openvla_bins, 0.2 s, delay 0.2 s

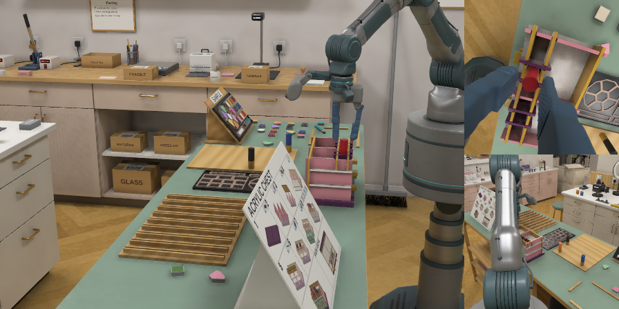R 305 -53 1736, 0 96 29, -98 -6 19, 31. Base. Camera 1522, -1 -95 -30

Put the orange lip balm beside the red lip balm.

109 127 159 128 128 128 105 128 128 128
